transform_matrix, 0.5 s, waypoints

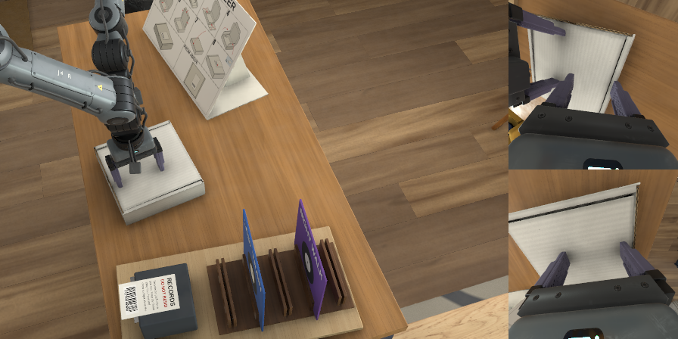R 363 -168 62, 1 2 -100, -56 -83 -2, 94. L 289 -99 77, 29 -28 -91, -79 47 -40, 68. Base. Camera 995 -760 1181, -29 52 -80, 87 49 1
right matrix: 0.826 -0.564 0.010 0.363 -0.564 -0.825 0.023 -0.168 -0.005 -0.025 -1.000 0.062; gripper: 0.094
left matrix: -0.545 -0.786 0.292 0.289 -0.834 0.475 -0.281 -0.099 0.082 -0.396 -0.914 0.077; gripper: 0.068
base: 0.000 0.000 0.000

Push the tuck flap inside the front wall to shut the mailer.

right matrix: 0.826 -0.564 0.002 0.362 -0.564 -0.825 0.019 -0.170 -0.009 -0.017 -1.000 0.060
left matrix: -0.545 -0.786 0.292 0.288 -0.834 0.475 -0.281 -0.099 0.082 -0.396 -0.914 0.077; gripper: 0.071
